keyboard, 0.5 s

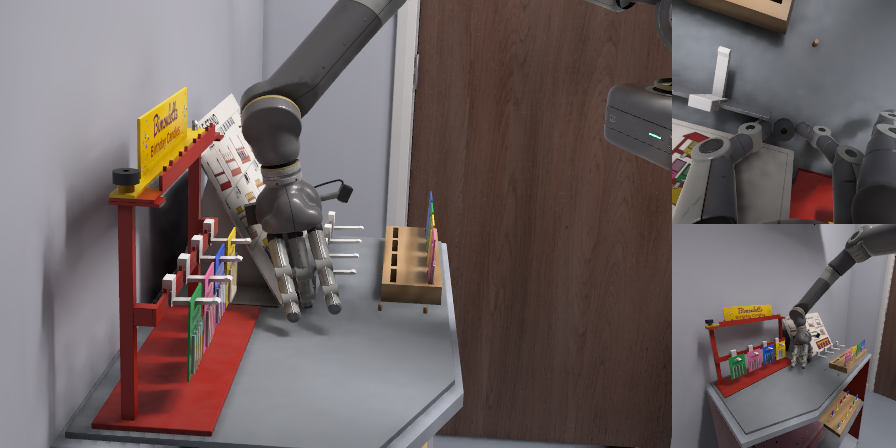R -29 530 1534, 21 98 4, 17 0 -99, 32, tips 0 -29 175, 30 122 160, 0 26 178, -30 125 157. Base. Camera 564, 1 27 96, 100 -4 0

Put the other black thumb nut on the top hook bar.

> x20 thumb 0 3 0 index 0 -2 2 middle 0 -6 -1 ring 0 -1 1
